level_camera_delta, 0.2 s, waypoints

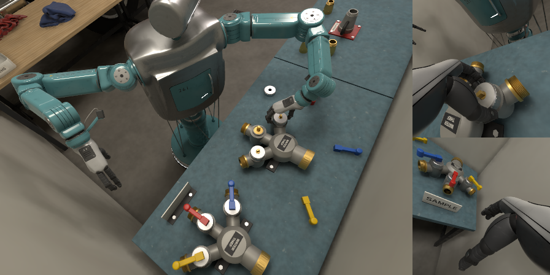R -393 636 261, 0 100 0, 48 0 -88, 96, tips 15 -12 123, 21 106 124, 4 106 125. L 212 785 523, 1 100 1, 100 -1 7, 59, tips 15 -7 124, 23 -82 125, 6 -80 125. Base. Camera 878, -11 86 50, 99 12 0

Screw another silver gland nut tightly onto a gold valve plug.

R500501500500500500500t500500500 L500499500500447500507t501502500i500495500m500494500 B500500500
